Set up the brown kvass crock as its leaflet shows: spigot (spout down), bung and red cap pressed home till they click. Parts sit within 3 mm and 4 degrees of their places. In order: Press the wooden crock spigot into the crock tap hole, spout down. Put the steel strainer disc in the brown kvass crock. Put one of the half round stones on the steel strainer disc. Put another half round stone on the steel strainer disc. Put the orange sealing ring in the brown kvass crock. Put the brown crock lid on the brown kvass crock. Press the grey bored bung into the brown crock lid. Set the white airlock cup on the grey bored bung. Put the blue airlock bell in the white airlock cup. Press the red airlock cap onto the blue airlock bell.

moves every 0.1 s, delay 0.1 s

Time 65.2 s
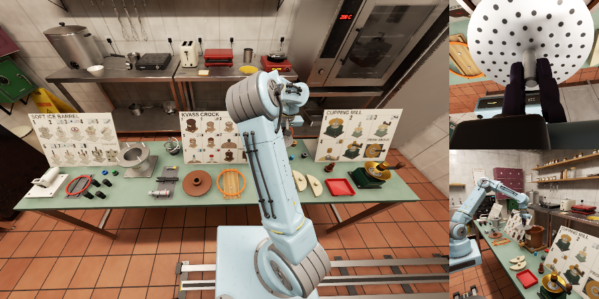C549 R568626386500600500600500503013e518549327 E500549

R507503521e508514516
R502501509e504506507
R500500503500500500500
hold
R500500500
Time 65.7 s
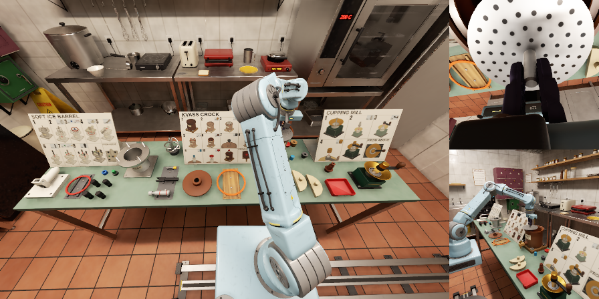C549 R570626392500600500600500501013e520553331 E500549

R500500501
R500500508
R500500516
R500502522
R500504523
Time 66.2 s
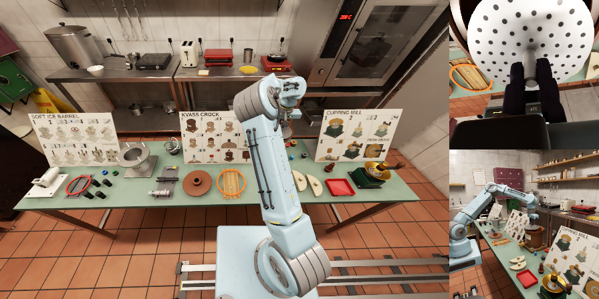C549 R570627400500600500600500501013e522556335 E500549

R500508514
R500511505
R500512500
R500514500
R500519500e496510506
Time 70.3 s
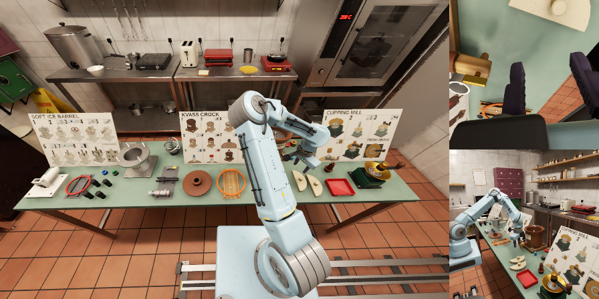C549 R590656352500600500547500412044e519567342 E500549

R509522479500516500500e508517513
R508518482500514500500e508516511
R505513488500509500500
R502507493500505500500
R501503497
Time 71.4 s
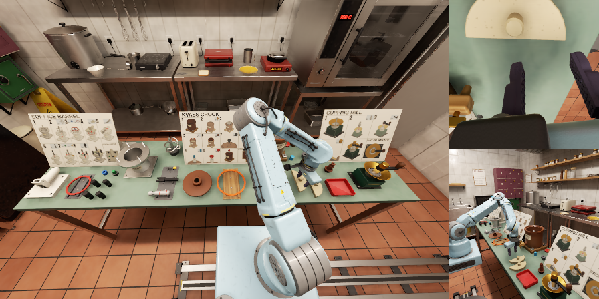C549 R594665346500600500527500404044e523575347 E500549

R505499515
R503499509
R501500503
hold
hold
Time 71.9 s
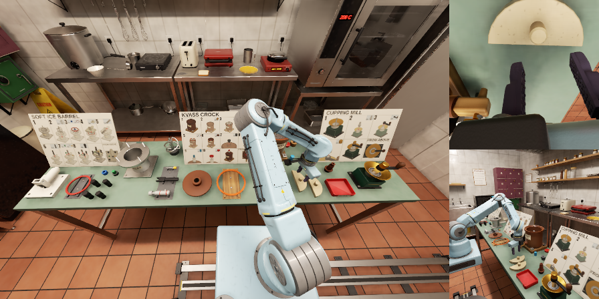C549 R596665351500600500527500404044e523576348 E500549

R504504499500500500487
R507508498
R509512498
R508514498
R506514499
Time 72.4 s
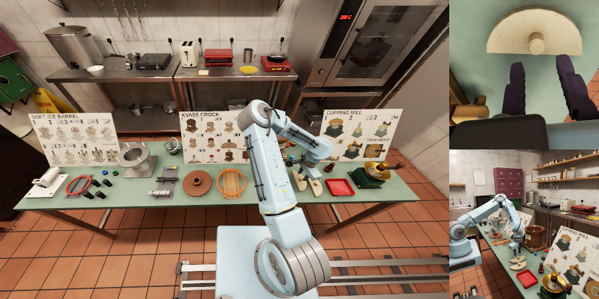C549 R599669350500600500527500404031e527579350 E500549

R503513499
R501512499e501512505
R500510499
R500506500
hold
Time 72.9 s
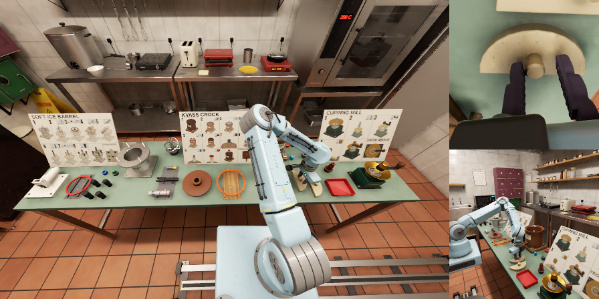C549 R600675350500600500527500404031e529584352 E500549

hold
R499499500500500500469
hold
R500500500
hold
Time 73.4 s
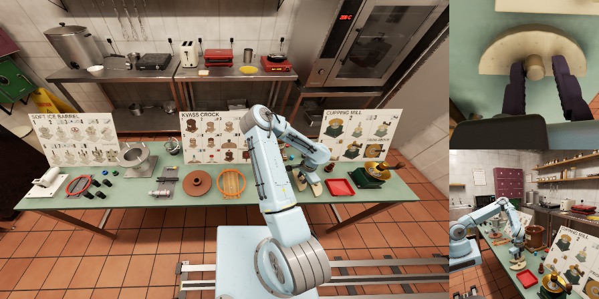C549 R600675350500600500527500404019e529584352 E500549

hold
hold
hold
hold
R500493500
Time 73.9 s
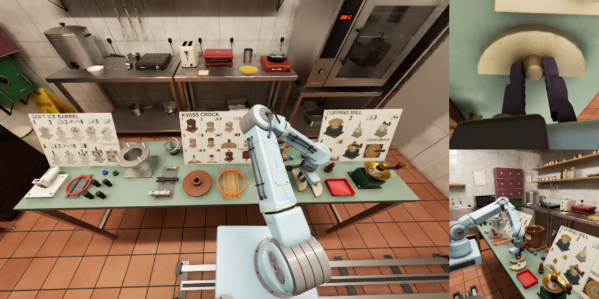C549 R600675350500600500527500404018e529584352 E500549

R500484500500498500500
R500477500500493500500
R500474500500487500500
R501472500500483500500e500474487
R500472500500482500500
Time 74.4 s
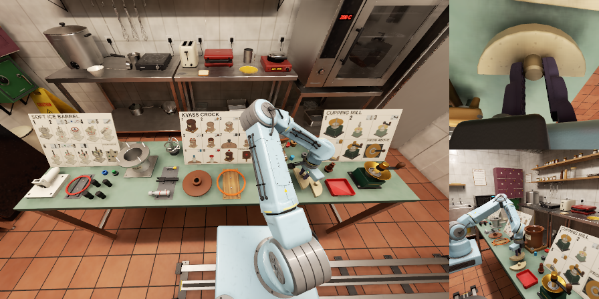C549 R600665350500600500540500408018e528572347 E500549

R499474501500482500500
R498475501500482500500
R496477502500482500500
R495479504500482500500
R494482504500481500500e496483487
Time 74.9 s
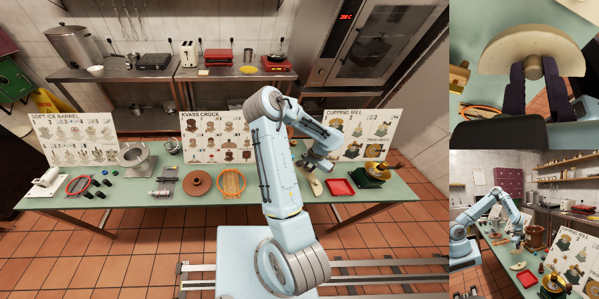C549 R599651351500600500569500427018e529559339 E500549

R493484505500481500500
R491484506500481500500
R492483506500482500500
R492483505500482499500
R492484505500481499500
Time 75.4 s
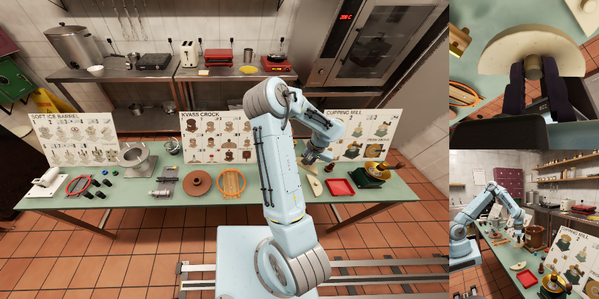C549 R595642353500600500590500456018e527550331 E500549

R492484505500481500500
R492483506500482501500e499487487
R492483506500482500500
R492484506500481500500
R493484505500482500500
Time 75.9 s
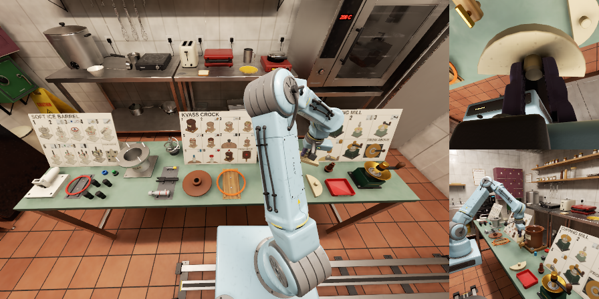C549 R590634357500600499600500490018e527542323 E500549

R492484505500482500500
R491486507501481500500
R492488509501482500500
R492491511500482500500e501496495
R491494513500481500500e500499498
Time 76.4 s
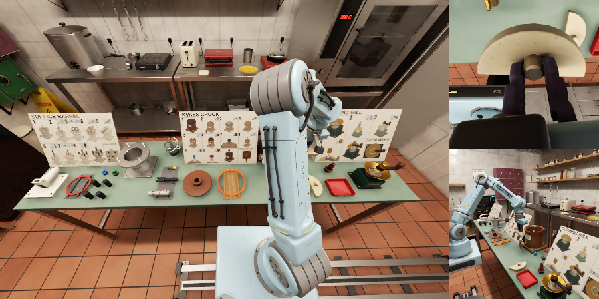C549 R586626361500600500597500525018e528537317 E500549

R491497515500482500500
R492498515500482500500
R491498516500481500500
R491499516501482500500
R492499516501482500500
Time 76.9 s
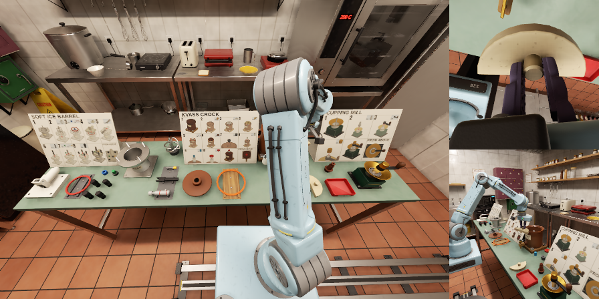C549 R581625370500600500580500560018e530537317 E500549

R492498516500482499500
R491498516500482499500
R491499516500482500500e501504505
R491499516500481500500e501504506
R491499517500481500500e502503506
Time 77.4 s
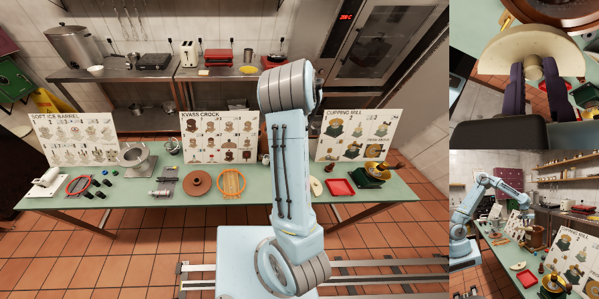C549 R576625378500600499557500582018e531539320 E500549

R491499516500481500500e503503505
R491499516500482500500e503504505
R491499516501481500500e503504505
R491498516501482500500
R492498516500482500500
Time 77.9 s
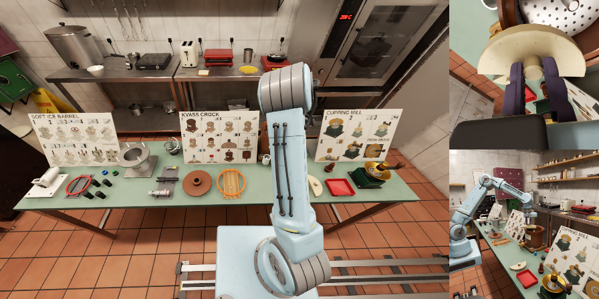C549 R571625388501600500521500598018e533541323 E500549

R491499516500482500500
R491499516500481500500
R491499516500481500500
R492499515500483500500
R493498514500484500500
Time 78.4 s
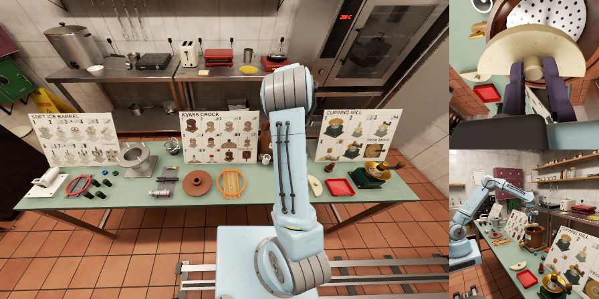C549 R567624396501600499489501599018e535544327 E500549

R495499510500488500500
R496499507500493500500
R498499503500497500500
hold
hold
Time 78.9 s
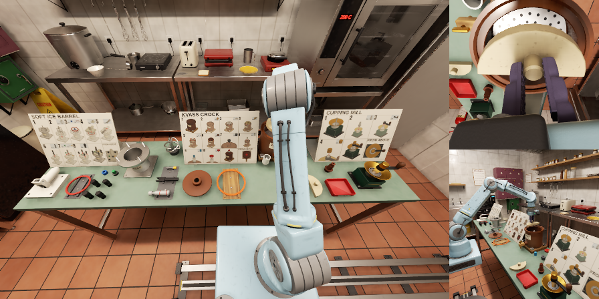C549 R565624400501600499474501597018e536545328 E500549

R500499500
R500500500
R500506500
R499512500
R499515500e496506506
R500514500500499500500
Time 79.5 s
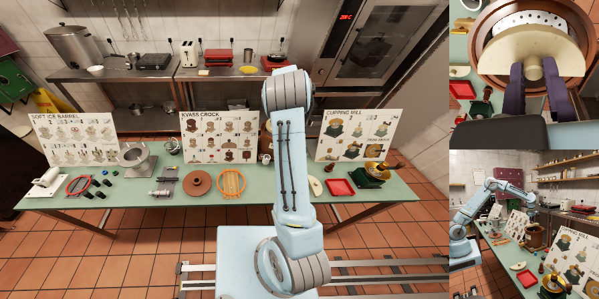C549 R564629400501600499474501597018e535547330 E500549

R500512500
R500512500
R500519500
R500524501
R500524500
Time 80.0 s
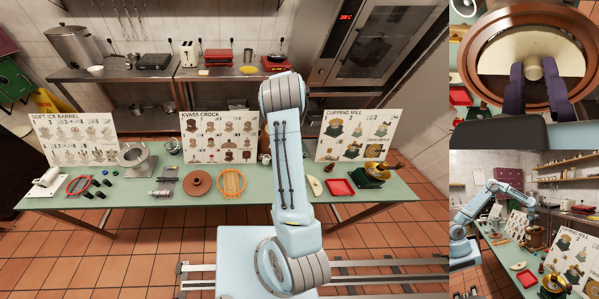C549 R564637400501600499473501596018e535550333 E500549

R500520500
R500515500
R500509500
R500503499
hold
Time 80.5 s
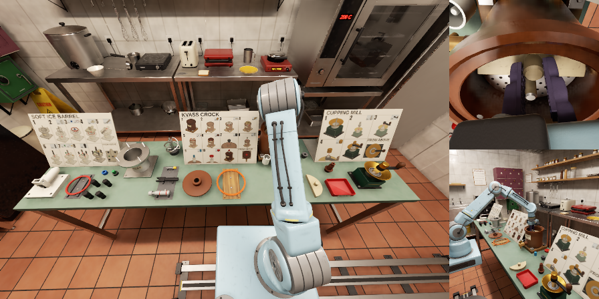C549 R564646400501600499473501596018e536553335 E500549

hold
R500501500500500500510
R500501500500500500508
hold
hold
hold
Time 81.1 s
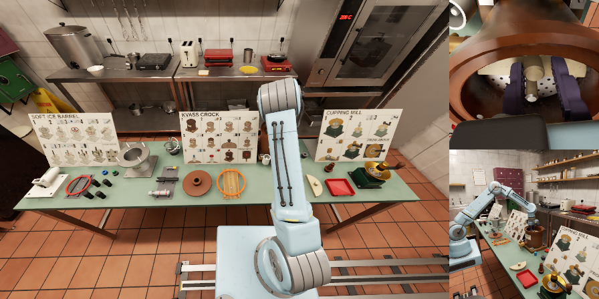C549 R564646400501600499473501596026e536553336 E500549

hold
R500493499
R500484498e496493494
R501470498
R502462497500501500518
R511467487500506500500
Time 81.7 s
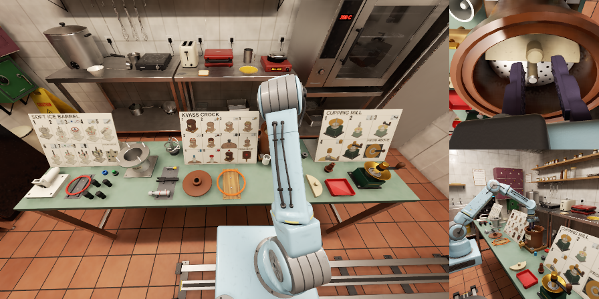C549 R565635399501600499474501596027e535548331 E500549

R521480475500511500500
R528494465500514500500
R532503460500516500500e507486484
R533508459500517500500e507489487
R533509460500517500500e510490488
